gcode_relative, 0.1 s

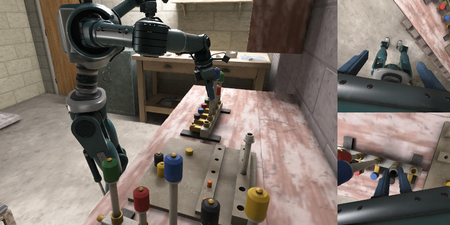R 475 -305 156, 26 -4 -96, -16 -99 0, 20. L 300 60 390, 0 0 -100, 0 -100 0, 110. Base. Camera 96 -1094 458, 23 89 -40, 97 -25 0

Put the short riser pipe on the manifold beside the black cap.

T1 G91 G1 X-1.1 Y-0.3 Z-5.0 A-0.3 B0.5 C0.0 S0.0
